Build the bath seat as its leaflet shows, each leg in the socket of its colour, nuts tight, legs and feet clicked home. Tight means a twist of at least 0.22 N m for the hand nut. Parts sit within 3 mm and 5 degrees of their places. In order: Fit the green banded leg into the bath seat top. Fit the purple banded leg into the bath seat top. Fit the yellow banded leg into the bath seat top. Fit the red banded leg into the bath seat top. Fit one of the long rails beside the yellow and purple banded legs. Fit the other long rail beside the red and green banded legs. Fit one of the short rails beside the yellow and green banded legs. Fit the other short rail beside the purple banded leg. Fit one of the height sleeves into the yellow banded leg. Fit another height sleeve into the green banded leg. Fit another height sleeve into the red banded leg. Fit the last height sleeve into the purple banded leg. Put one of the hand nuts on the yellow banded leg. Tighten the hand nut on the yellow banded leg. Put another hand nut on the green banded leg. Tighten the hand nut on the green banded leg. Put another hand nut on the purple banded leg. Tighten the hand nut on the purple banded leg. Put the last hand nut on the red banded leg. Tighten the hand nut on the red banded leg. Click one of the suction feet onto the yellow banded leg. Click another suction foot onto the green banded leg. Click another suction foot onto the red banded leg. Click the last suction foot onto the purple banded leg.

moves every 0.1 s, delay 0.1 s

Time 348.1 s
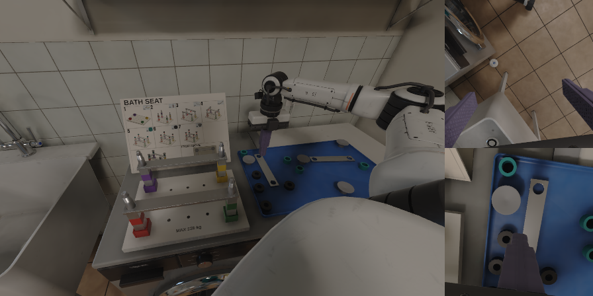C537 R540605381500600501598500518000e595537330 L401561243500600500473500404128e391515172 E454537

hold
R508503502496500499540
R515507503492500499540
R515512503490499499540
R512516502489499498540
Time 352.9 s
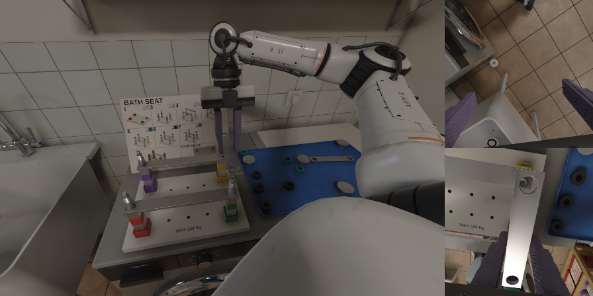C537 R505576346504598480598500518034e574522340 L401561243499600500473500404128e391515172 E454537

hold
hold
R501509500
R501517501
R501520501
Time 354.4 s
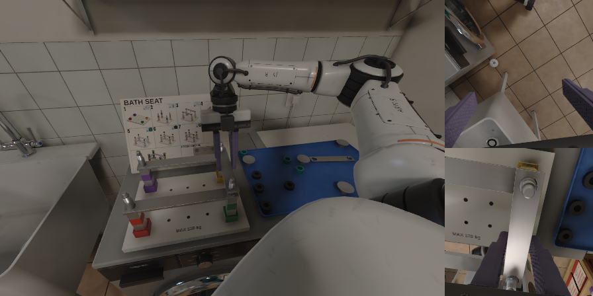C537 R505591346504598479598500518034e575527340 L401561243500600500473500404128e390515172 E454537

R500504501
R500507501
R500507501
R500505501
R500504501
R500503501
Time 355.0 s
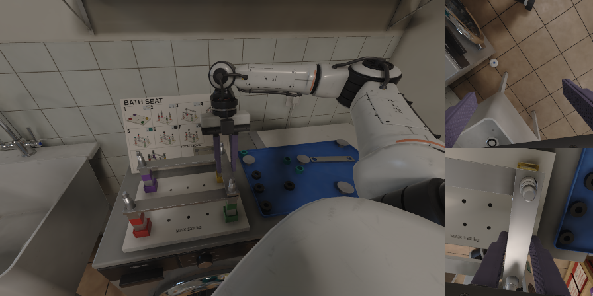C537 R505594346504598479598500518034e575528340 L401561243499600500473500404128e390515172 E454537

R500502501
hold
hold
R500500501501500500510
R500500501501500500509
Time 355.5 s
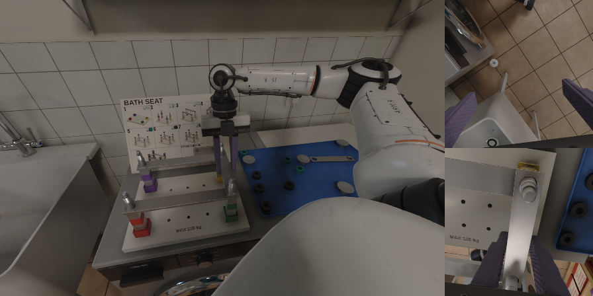C537 R505594346504598480598500518034e575528340 L401561243499600500473500404128e390515172 E454537

hold
hold
R500498500
R500487499
R501474500e500490498
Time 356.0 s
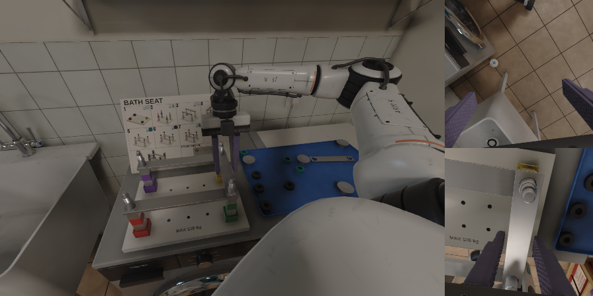C537 R505592346504598480598500518043e575527340 L401561243500600500473500404128e390515172 E454537

R502463502
R506460505499499501500
R520473516499495503500
R534489527500490505500
R540500534500487506500
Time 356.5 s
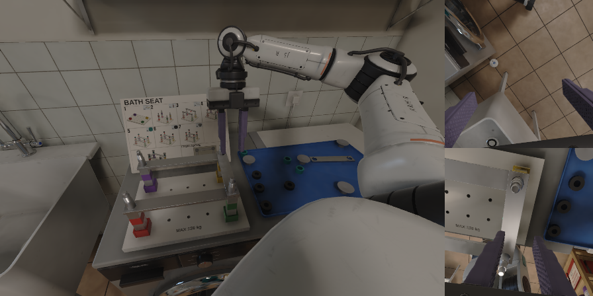C537 R516577355500598480596506528043e581526337 L401561243500600500473500404128e390515172 E454537

R540504535500485506500
R538507533501483505500
R538509532502482505500
R539511530503482504500
R539511528503482504500
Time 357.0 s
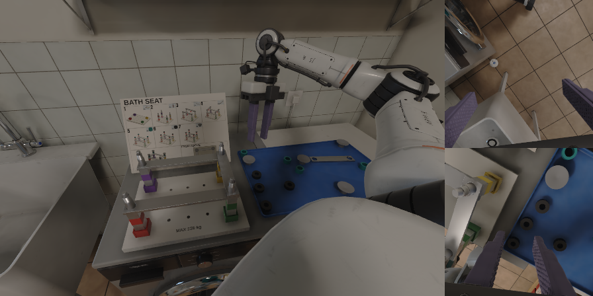C537 R535580371496598481583514554043e590532333 L401561243500600500473500404128e390515172 E454537

R539511525503482503500
R541512523504482502500
R544513522504482501500
R546514520504482500500
R547515518504482498500
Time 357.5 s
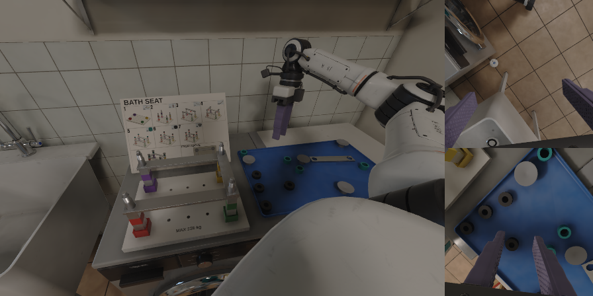C537 R558587383497599485559514579043e596536329 L401561243500600500473500404128e390515172 E454537

R549515517504482498500
R550515516504482497500
R551515514504483496500
R550516512504484496500
R551517511503485496500
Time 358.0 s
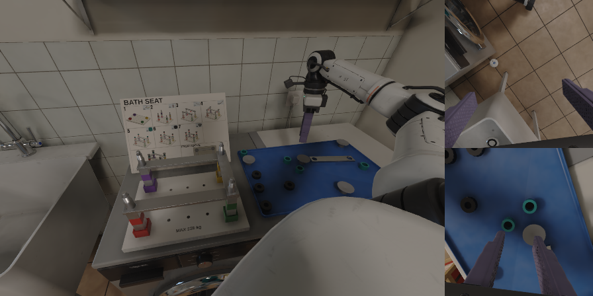C537 R586595391506599492531506595043e601539325 L401561243500600500473500404128e391515172 E454537

R551518511502485495500e506508494 Le500499500
R550518510502486494500
R549520510502487495500
R549522509502489495500
R543521509502490495500
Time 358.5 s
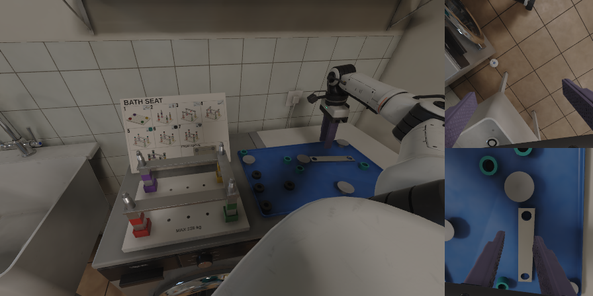C537 R613606397516599497507502600043e603542323 L401561243500600500473500404128e391515172 E454537

R535520507501492496500
R526517506501494497500
R519514505501496498500
R510508503501498499500
R503502501
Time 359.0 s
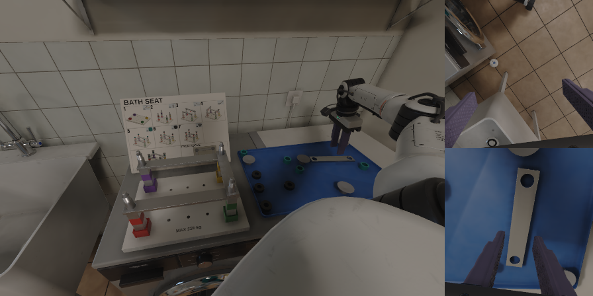C537 R626615399520598500497501600043e601541325 L401561243499600500473500404128e391515172 E454537

hold
hold
R500511500
R500522500500500499500
R501525500
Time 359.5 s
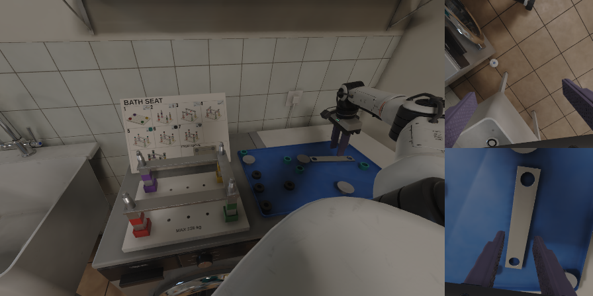C537 R627619399521598500497500600043e600541326 L401561243499600500473500404128e391515172 E454537

R500521500
R500515500
R500510500
R500507501
R500504501
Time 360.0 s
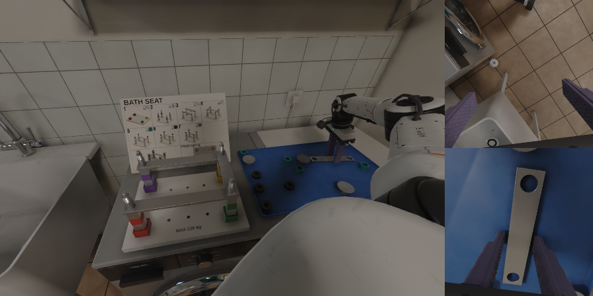C537 R627627399521598500497500600043e598541328 L401561243499600500473500404128e391515172 E454537

R500502500
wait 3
R500500500500500500460
R500500500500500500460
R500500500500500500460
hold
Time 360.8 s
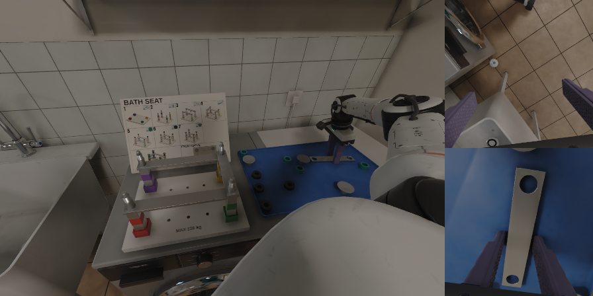C537 R627628399521598500497500600039e597541328 L401561243500600500473500404128e391515172 E454537

R500500500500500500461
hold
R500493500
R500481500
R493469501501501501500
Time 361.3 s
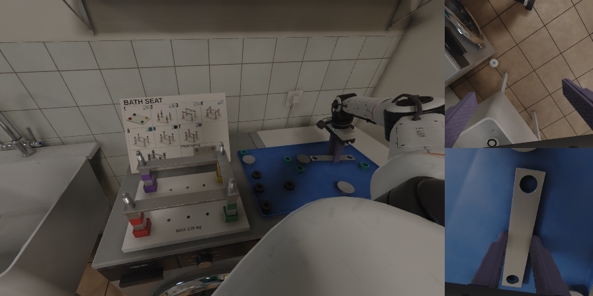C537 R627624399521598501497500600034e599541327 L401561243499600500473500404128e391515172 E454537

R481462502501503502500
R470460504501506502500
R462464504502507502500
R456468504502508502500
R453472503502508503500
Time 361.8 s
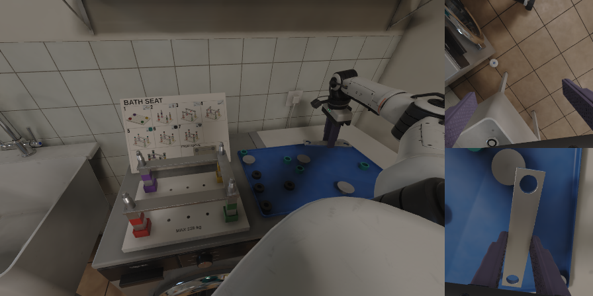C537 R610604401518598503508496600034e602541324 L401561243499600500473500404128e391515172 E454537

R450475503502509503500
R449478502502509503500
R449480502501510504500
R448482502501510504500
R447483500501511504500
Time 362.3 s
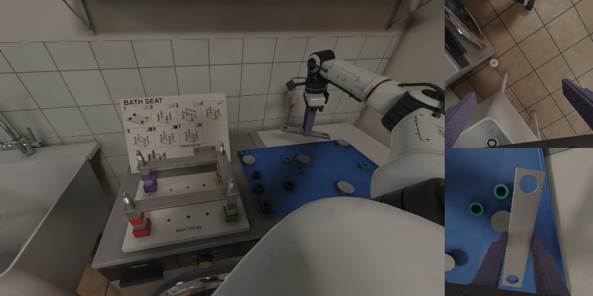C537 R582592402512599503526494596034e596537329 L401561243499600500473500404128e391515172 E454537

R447484499502511504500
R447485498501511504500
R447486496501512504500
R447487494500513504500e481488511
R448488492500513503500e480486510
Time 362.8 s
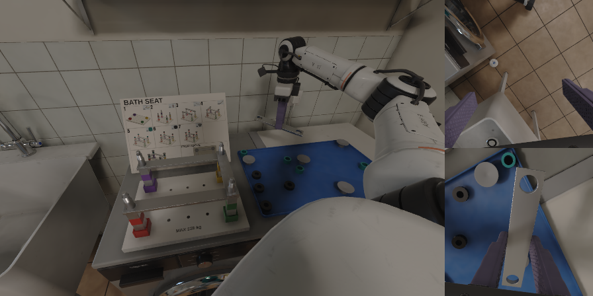C537 R553585400507600503547494588034e587532335 L401561243499600500473500404128e391515172 E454537

R447487491500512503500e479490510
R447488488499512503500e477491510
R449491485498513503500e477490509
R450491483498514503500
R450491480498513502500
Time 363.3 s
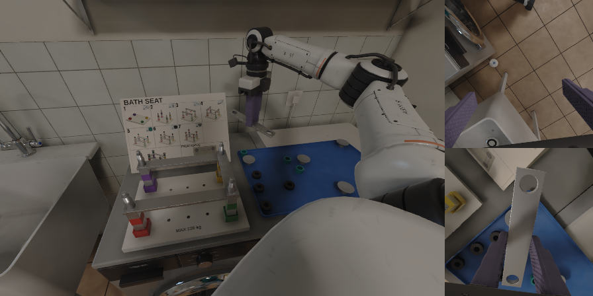C537 R525579393502600500568498574034e574526340 L401561243499600500473500404128e391515172 E454537

R450492478498513501500
R451493475497513501500
R453494473497512501500
R454494471497512501500
R455495470496512500500e473490502
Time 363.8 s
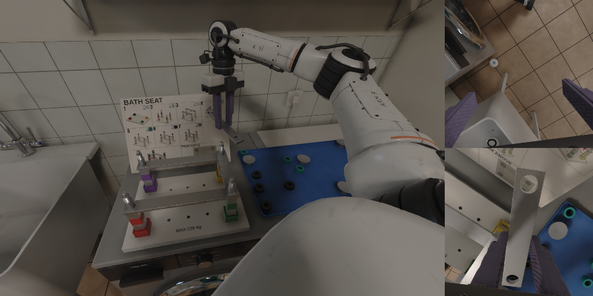C537 R498575379501600495583502555034e560523343 L401561243499600500473500404128e391515172 E454537

R456496468496511500500
R457496467496511499500
R457497466496510499500
R457497466496510499500
R458498465497509498500
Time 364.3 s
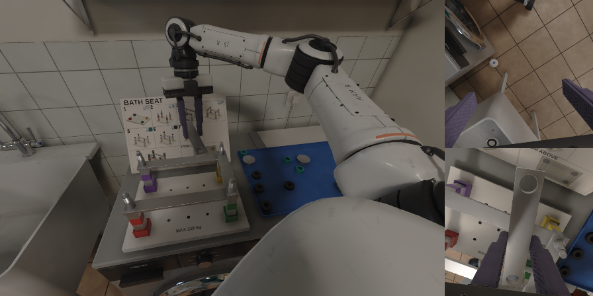C537 R472574359501599487593503535034e543519343 L401561243499600500473500404128e391515172 E454537

R459499465497509498500
R459500465497508498500
R458500466496507498500
R460501468497506498500e463496487
R464503471498506499500
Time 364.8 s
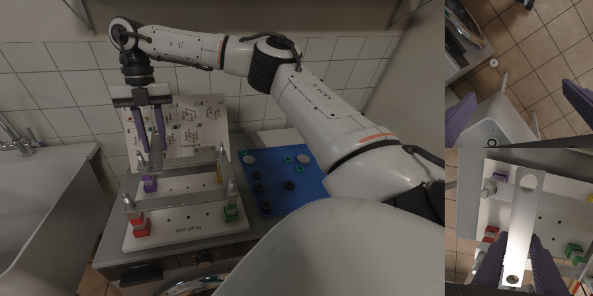C537 R452574342504598481597501523034e522517338 L401561243499600500473500404128e391515172 E454537

R471503477499505499500
R477505484498503500500
R485504490499501500500
hold
hold
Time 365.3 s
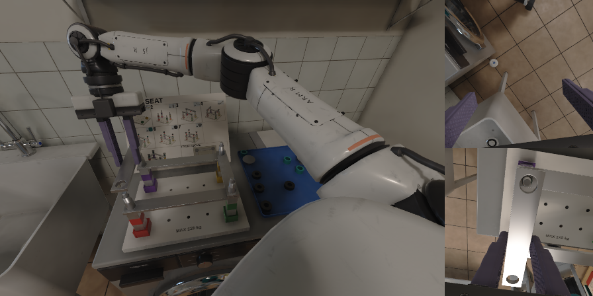C537 R441576334504598479598500518034e512518334 L401561243499600500473500404128e391515172 E454537

hold
R500500500
R499504500
R500512499
R500518499500501500500
